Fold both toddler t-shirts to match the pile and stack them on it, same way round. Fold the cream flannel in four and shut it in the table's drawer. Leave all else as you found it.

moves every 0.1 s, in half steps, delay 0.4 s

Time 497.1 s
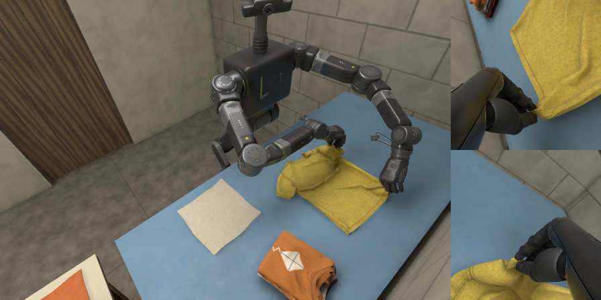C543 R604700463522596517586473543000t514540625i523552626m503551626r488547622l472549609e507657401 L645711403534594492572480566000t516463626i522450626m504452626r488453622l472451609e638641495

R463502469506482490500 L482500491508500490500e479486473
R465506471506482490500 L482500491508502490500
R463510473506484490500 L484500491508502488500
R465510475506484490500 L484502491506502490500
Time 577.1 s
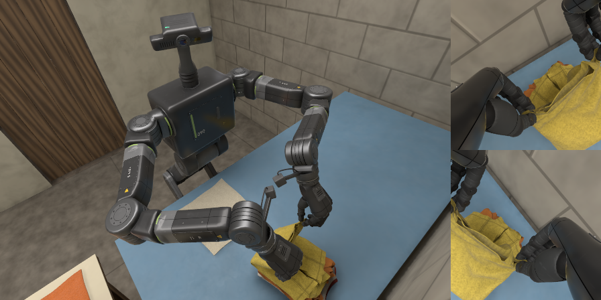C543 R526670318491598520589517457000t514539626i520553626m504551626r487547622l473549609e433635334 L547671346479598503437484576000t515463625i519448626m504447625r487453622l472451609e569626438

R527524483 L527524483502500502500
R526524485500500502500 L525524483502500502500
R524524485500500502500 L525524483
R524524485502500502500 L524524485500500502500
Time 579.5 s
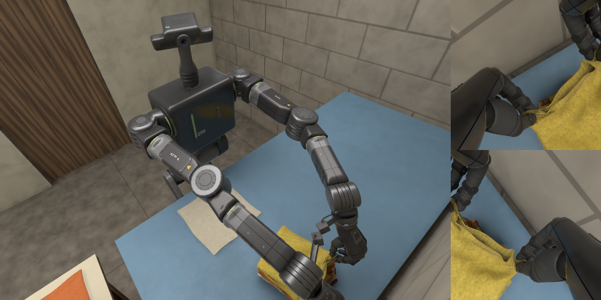C543 R547694304486596523587523457000t514539626i520553626m504551626r487547622l473549609e479633358 L568694331475597508438478575000t515463625i519448626m504447625r487453622l472451609e555638424

L498498504
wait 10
R498496500498500496500t502521493i500488496m501496498r500502500l499501500e469520467 L498498504498500498500t502482493i501511496m500504498r500499500l500499500
R498498500498500494500t502508497i500499499m500505499r499509501l497509501e436534444 L498500504496500496500t501494497i501500499m499495500r500491501l498493501
R494500500496500490500t501490499i500514500m500515500r499518501l498519501e426538438 L498502504494498494500t500509499i501485500m499484500r499481501l498483501
R492506506498500490500t500480499i499521500m500518500r500521501l501525500 L496502502492498494500t500517500i500479500m500481500r500480500l500477500
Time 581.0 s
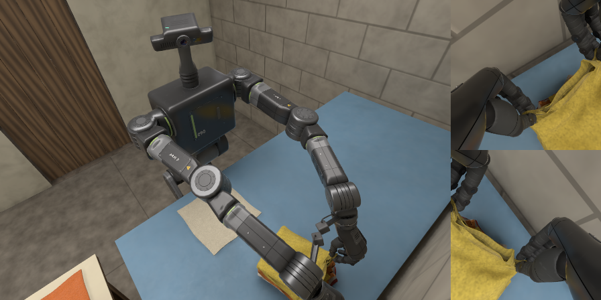C543 R547694304486596522587523457000t514539626i520553626m504551626r487547622l473549609e479633358 L568694331475597508438478575000t515463625i519448626m504447625r487453622l472451609e555638425

R496500506496500488500t501478499i500520499m500514500r501520500l502518499 L500500504492500492500t500520500i500481499r501486499
R498500506496500488500t500487500i500512499m500510500r501511499 L500502506492500492500t500511500i500489499m500492500r501491499l502490499
R498500506494498488500i500504499l501503500 L500502504490500492500m500497500r500493500l501495499
R498500502496500488500i500500499l500502500 L500502504490500492500i500499500r500495500e514498512
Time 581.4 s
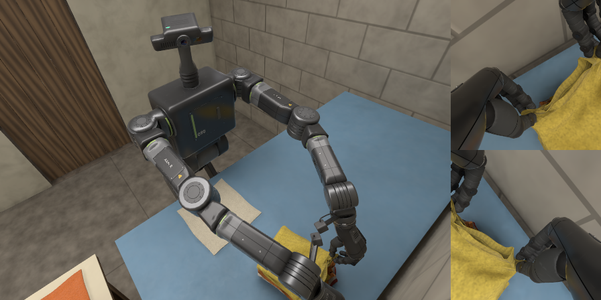C543 R547694303489597520588519457009t515536625i521558627m504561625r487559622l470562610e466639348 L568695331478597505437482575012t515466624i521441626m504437625r487440622l470439610e557638427

R498500502496500490500t500501500r500501500 L498502504492500494500
R498500502498500492500 L500500504494500496500
hold
hold
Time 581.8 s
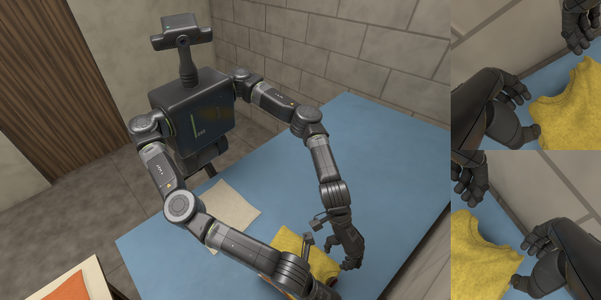C543 R547694303497599517590510457041t515519625i521574626m504574626r488574622l473576609e458643344 L568696331483599499436490576040t515481624i521426625m504426625r487427622l472424609e561639430

hold
hold
hold
R496498504
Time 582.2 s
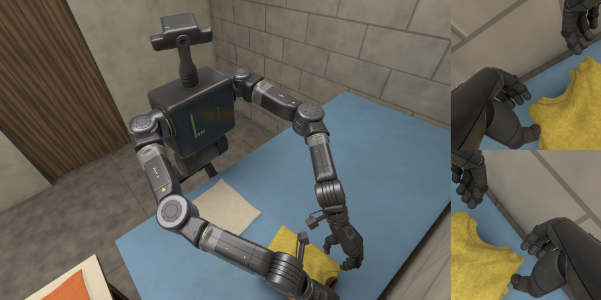C543 R547695303501599515590505457040t515520625i521574625m504574626r488575622l472577609e456644343 L568696331485599495436494576040t515481624i521426625m504426625r487425621l472423609e562639431

hold
L498496502
hold
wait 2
R504498502496500494500 L504500500496498494500
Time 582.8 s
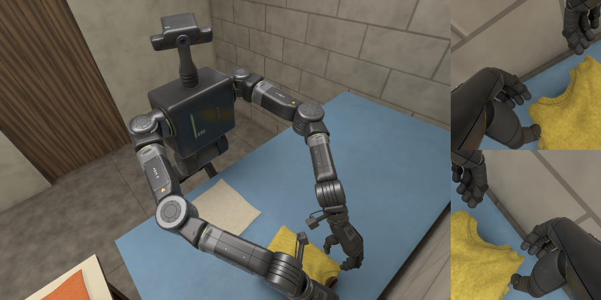C543 R547695303501599515590505457040t515520625i521574625m504574626r488575622l472577609e455644343 L568696331485599495436494576040t515481624i521426625m504426625r487425621l472423609e562639431

R508498498494500488500 L508500498490498490500
R508500496491500482500 L510502496486500486500
R510500494489500480500 L512500496484502487500
R512500494487500478500 L514500494482500485500
R516498492487500476500 L516500492479500483500
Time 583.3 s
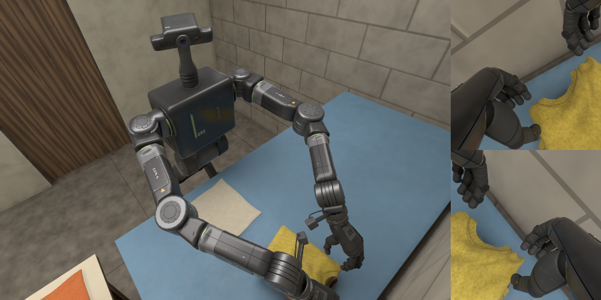C543 R548695303505599513590501457040t515520625i521574625m504574626r488575622l472577609e454645342 L569696330489599492435498576040t515481624i521426625m504426625r487425621l472423609e562639432

R518498487487500474500 L518500489477500481500
R520498487487500472500 L520498487477500481500
R516496488487500472500 L518496489475500481500
R510492492487500472500 L514492494477500481500
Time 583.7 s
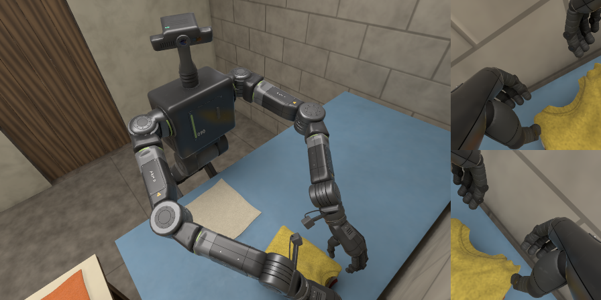C543 R551696300519598506589485457040t515520625i521574625m504574626r488575622l472577609e450649341 L572697328499598481436514575040t515481624i521426625m504426625r487425621l472423609e565641435

R504484498491502480500 L506486500484500487500
R500474504 L500476502490500492500e506494504
R496464506498500496500 L496464504
R492460508 L494458506498500498500
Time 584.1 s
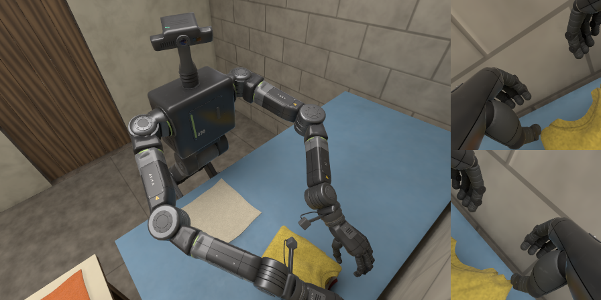C543 R555695297536593497585466459040t515520625i521574625m504574626r488575622l472577609e447655342 L577696325512593466439534572040t515481624i521426625m504426625r487425621l472423609e566645437

R490458508498500498500 L492456508498500498500
R490458510 L490458510
R488460510500500502500 L488462512502500502500
R486462514502500504500 L486466512504500504500
